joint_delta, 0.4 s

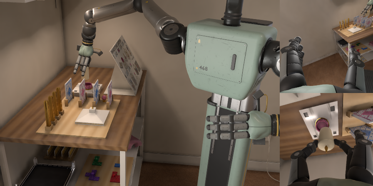R joints 54 128 -86 81 -59 22 27, 78 -819 970, 9 -13 -99, 90 43 3, 37, tips 0 -29 144, 23 80 145, 0 26 146, -23 88 141. L joints -4 56 15 134 -49 22 136, 441 143 1119, 34 -92 -17, -90 -27 -35, 126, tips 0 76 145, 23 -74 147, 0 -74 147, -23 -74 147. Torso joints 726. Base. Camera 1161 422 1536, -73 -56 -40, -62 79 2

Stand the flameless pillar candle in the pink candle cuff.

R531493446499527476528485t500521493i500500500m500468487r500501499 L499500501500500500500500 B500500500
